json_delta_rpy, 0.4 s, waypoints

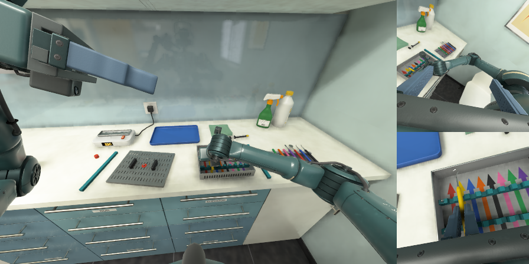R 543 -68 44, 58 3 -82, 6 -100 0, 8. L 326 73 418, 21 -89 -41, -90 -33 27, 110. Base. Head -1 34. Camera 118 -2 469, 83 -2 -55, -3 -100 0

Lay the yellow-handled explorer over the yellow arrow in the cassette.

{"right": {"position": {"x": -0.7, "y": -0.7, "z": -21.2}, "rotation": {"roll": 0.0, "pitch": 0.0, "yaw": 0.1}, "grip": 0.00}, "base": {"forward": -0.1, "left": 0.1, "turn_left": 0.0}, "head": {"pan": 0.1, "tilt": -0.1}}
